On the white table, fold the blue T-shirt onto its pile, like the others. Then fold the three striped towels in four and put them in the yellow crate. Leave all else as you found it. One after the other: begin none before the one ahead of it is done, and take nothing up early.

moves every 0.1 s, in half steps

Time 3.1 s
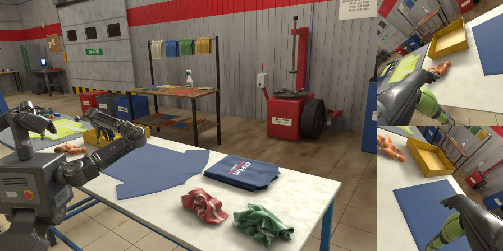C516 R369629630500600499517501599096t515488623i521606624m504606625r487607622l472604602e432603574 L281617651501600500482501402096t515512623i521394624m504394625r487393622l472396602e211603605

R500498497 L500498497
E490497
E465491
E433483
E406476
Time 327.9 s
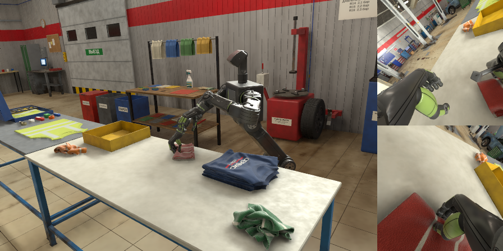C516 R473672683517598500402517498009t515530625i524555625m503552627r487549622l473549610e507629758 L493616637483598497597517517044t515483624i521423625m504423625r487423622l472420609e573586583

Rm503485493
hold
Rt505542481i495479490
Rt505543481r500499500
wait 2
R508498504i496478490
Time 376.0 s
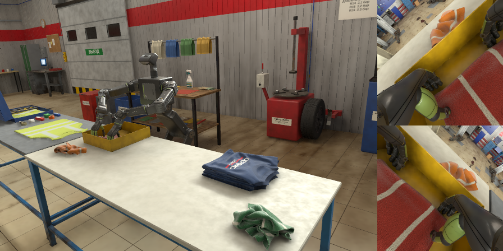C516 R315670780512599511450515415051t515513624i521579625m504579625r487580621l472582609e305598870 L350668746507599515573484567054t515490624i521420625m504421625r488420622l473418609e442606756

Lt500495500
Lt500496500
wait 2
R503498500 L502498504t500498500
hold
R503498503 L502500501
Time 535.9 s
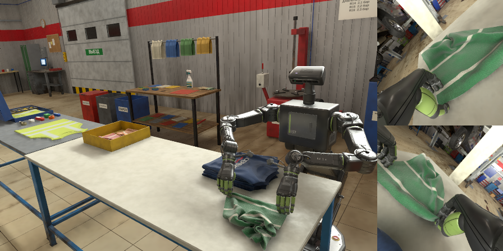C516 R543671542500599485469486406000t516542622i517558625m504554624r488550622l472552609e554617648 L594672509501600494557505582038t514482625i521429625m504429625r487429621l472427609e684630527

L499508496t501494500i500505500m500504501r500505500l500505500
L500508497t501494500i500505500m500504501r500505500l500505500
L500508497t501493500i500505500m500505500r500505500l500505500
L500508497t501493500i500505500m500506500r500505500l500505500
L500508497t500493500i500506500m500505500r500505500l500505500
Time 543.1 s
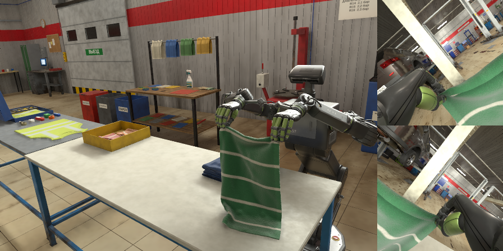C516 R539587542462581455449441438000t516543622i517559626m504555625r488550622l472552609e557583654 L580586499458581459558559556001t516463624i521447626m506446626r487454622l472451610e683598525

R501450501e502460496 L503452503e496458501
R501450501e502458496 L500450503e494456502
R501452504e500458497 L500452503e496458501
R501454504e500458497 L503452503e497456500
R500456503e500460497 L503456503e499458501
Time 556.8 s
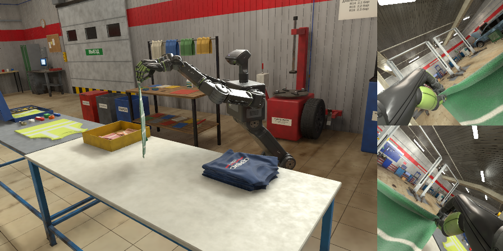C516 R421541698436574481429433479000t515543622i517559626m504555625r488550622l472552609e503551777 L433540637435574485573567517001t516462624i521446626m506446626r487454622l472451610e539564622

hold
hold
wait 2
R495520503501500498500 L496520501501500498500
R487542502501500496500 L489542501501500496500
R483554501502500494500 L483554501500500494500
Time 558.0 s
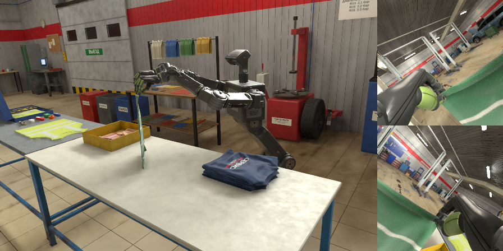C516 R416560698442579483424439477000t515543622i517559626m504555625r488550622l472552609e499559778 L428559638441579487577561518001t516462624i521446626m506446626r487454622l472451610e538573621

R529528509502500492500 L527530507501500492500
R529532507502500492500 L529532509501502492500
R525532508501500492500 L527532507502500492500
R527530508502500492500 L527530507502500492500e511508485
R537526510502500492500 L535526509502500492500
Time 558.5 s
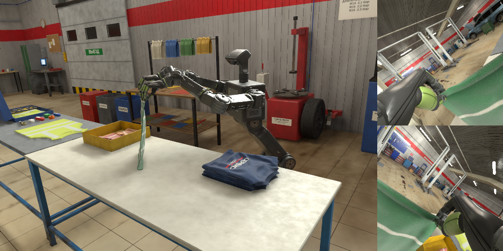C516 R423569700447583484420445476000t515542622i517558626m504555625r488550622l472552609e499561783 L436568639446584488581555519001t516462624i521446626m506446626r487454622l472451610e541577616

R546520513502500492500 L546518513501500492500
R550516514502500492500 L552516514501500492500
R550516514503500490500e505498518 L552516514503500490500
R548518513503500490500e507494519 L548518513503500490500
R548518513502500492500 L548518513503500490500
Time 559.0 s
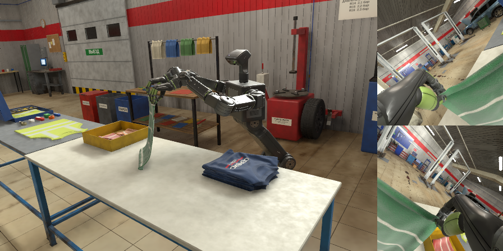C516 R436575703454587486416452475000t515542622i517558626m504555625r488550622l472552609e500561790 L449574643453587489585548520001t516462624i521446626m506446626r487454622l472451610e546579610

R548518513502502492500 L548516513501500492500
R548518513503500490500 L548516513501500492500
R548518513503500490500 L550518514503500490500
R548520513503500490500 L550520514503500490500e517502485
R547524511502500492500t505530484 L546522513501502490500
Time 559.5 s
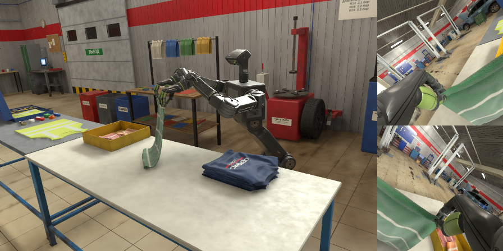C516 R449581707460591488413459474000t515542622i517558626m504555625r488550622l472552609e501561795 L462580646459591491589542520001t516462624i521446626m506446626r487454622l472451610e551581606

R543528511502500492500 L541526511501500492500
R539530510503500490500 L539530510502500492500
R539528510503500490500i502477491 L539528510503500490500
R541528511502500492500e503504509 L541528511501500490500
R541528511502500492500m500490495l500499500e503502509 L541528511501500492500
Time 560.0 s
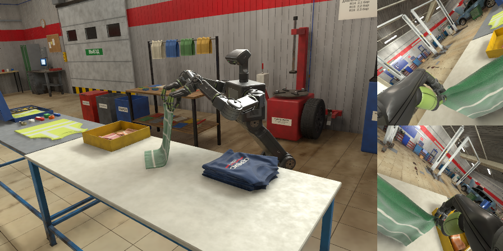C516 R460589709467594490410466473000t517543623i524557626m505554625r488550622l472552609e502563798 L473588649467594492592534521001t516462624i521446626m506446626r487454622l472451610e554584603

R541528511503500490500r500499500e501504509 L543530511502500492500
R539528510503500490500t502530484m500490496e500506506 L541528511503500490500
R539532510502500492500e500508506 L539528510501500490500
R539530510502500492500r500499500l500499500 L538528512501500492500
R534532511502500492500t502530483i493478490 L534532511502500492500
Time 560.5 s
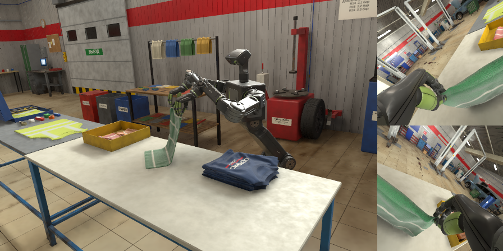C516 R471598712474596493408473472000t518544623i526557626m504552625r488549622l472551609e502565801 L483597652474596494594527521001t516462624i521446626m506447626r487454622l472451610e558586600

R529538509502500492500 L531536508503500490500
R527540507503500490500 L527538507503500490500
R527538507503500490500 L527538508502500492500e510510495
R527538507503500490500 L527540508501500492500e511510493
R527538508502500492500 L527536508501500492500
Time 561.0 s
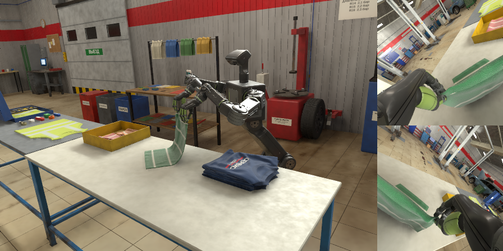C516 R479609714482598495406482472000t517544623i525557626m504552625r488548622l472550609e501569801 L491608654481598496596519522001t516462624i521446626m506447626r487454622l472451610e561590598

R527538508502500492500m501492496 L527536508501500490500
R527540508502500492500e497512501 L527538508503500490500
R525538508502500492500e497510501 L527538507502502492500
R525534506502500492500 L525536506502500492500
R516520503 L517520505
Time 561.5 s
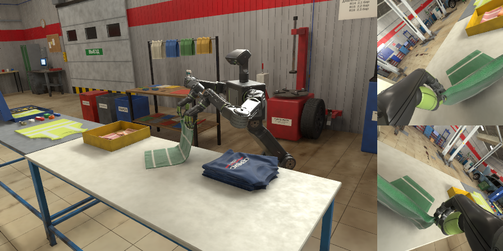C516 R486620716489599497405489472000t517544623i525557626m504551625r488548622l472550609e501573801 L498619656489599498597511522001t516463624i521447626m506447626r487454622l472451610e564594597

R506506502
hold
L501498503
hold
L502498501
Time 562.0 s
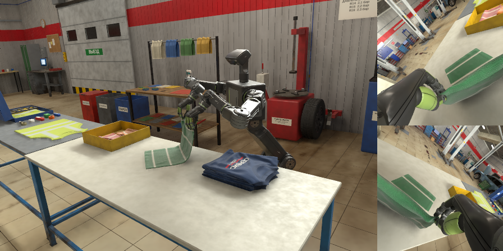C516 R486621716490599497405489472000t517544623i525557626m505551625r488548622l472550609e500573801 L499620656490599498597510522001t516463624i521447626m506447626r487454622l472451610e564594597

hold
R499498502 L499498502
L499498502
hold
hold
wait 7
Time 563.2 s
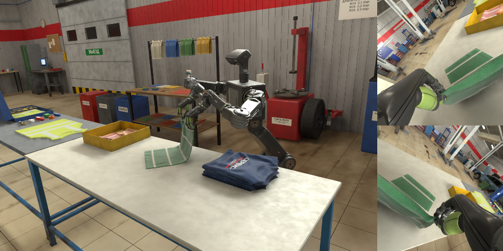C516 R486621716490599497405489472000t517544623i525557626m505551625r488548622l472550609e500574801 L498620656490599498597510522001t516463624i521447626m506447626r487454622l472451610e564594597

R484504497499500497500 L482504496501500498500
R466510495499500496500 L463512490499500496500
R456514494502500494500 L453514489499500496500
R456514492 L453512489501500496500
R460512494501500496500 L456512488501500496500
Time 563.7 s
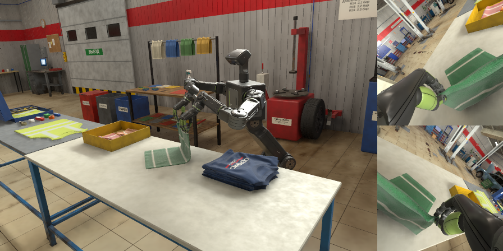C516 R477624715493600498404493471000t517544623i525557626m505551625r488548622l472550609e500576801 L489623654493600498597507522001t516463624i521447626m506447626r487454622l472451610e560596599

R460512494501500496500 L457514489501500496500
R459514491501500496500e495508490 L453516489
R454518492501500496500e494508486 L449518488501500498500
R451520491e494508486 L447520488501500496500
R451520491501500498500 L448520486501500496500
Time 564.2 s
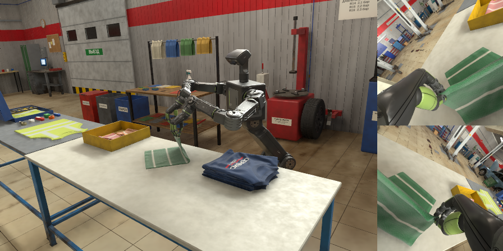C516 R465630712497600500404497471000t517544623i525557626m505551625r488548622l472550609e498578797 L475628650497600500598503522001t516463624i521447626m506447626r487454622l472451610e555598603

R452520491501500496500 L450520486499500496500
R452520491499500496500 L449520488
R456524494499500496500 L451524489501500498500e474502521
R458528495501500496500 L456530488501500496500
R458532493501500496500 L456532488501500496500
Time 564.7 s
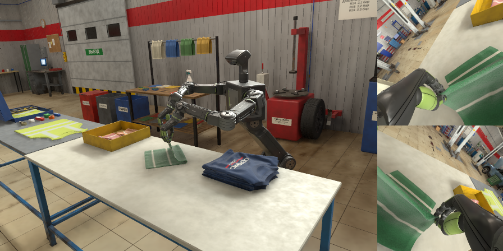C516 R452637709502600500404502471000t517544623i525557626m505551625r488548622l472550609e497583792 L461636646502600500598498522001t516463624i521447626m506447626r487454622l472451610e548599609

R460532494501500496500 L456534488501500496500
R460532494e494516473 L456534488
R460532494501500498500e494512471 L457532489499500497500
R464534495501500496500 L464534489499500496500
R468538496 L468536490501498496500
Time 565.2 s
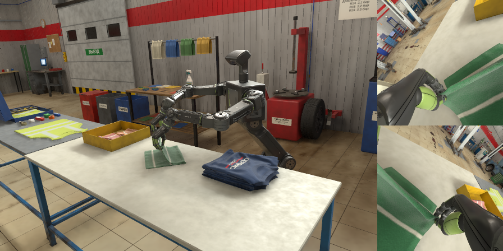C516 R441647707506600502405506471000t517543623i525557626m505551625r488548622l472550609e495587784 L449646644506600501598494521001t516463624i521447626m506447626r487454622l472451610e541602618

R468536496501502496500 L469536490501498496500
R470536497 L469536490
R470538495501500496500 L469538490499500497500
R471536497503500497500 L471536491499500496500
R476534497503500497500 L478534491
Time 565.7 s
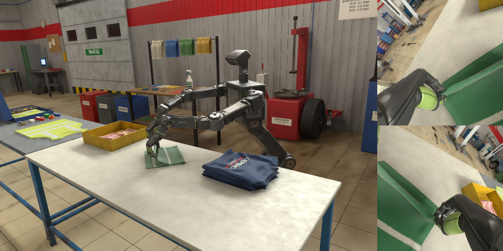C516 R432658705510599503405510471000t517543623i525557626m505551625r488548622l472550609e495594774 L440657641510599502597489522001t516463624i522447626m506447626r487454622l472451610e534605628

R482532498 L483530493501500498500
R485530500501500498500 L487528494501500498500
R487528500 L487528494501500498500
R487528500501500498500 L487528494
R487528500 L487526494499498497500
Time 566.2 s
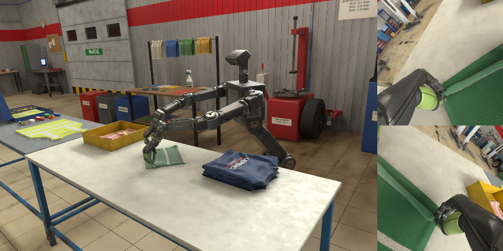C516 R427667704513599503405513471000t517543623i525557626m505551625r488548622l472550609e496599766 L435666640513599503597487521001t516463624i522447626m506447626r487454622l472451610e529606640

R493518502 L495516494
hold
R503496503 L507496498
hold
hold
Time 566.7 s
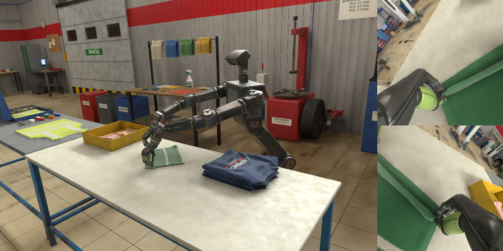C516 R426670703513599503405513471000t517543623i525557626m505551625r488548622l472550609e496601764 L434668640514599503597486522001t516463624i522447626m506447626r487454622l472451610e526605647

Rt503530484 Lt503464482r500499500
R501496503t501517492i495488495m500501499r499508501l498507501 L507494498t501477490i499510495m499502497r499491501l498493501
R501494503t498489501i496508499m499518501r499520502l497519502 L507492498t499505499i500486501m498485500r498477502l497480502
R503492503t498469502i498519500m499529501r500531501l501531500 Lt499523500i499472500m499473500r498468501l500468500
Rt500465502i498521499m500526500r501521499 L507492498t499529501i499478500m499477500r501479499
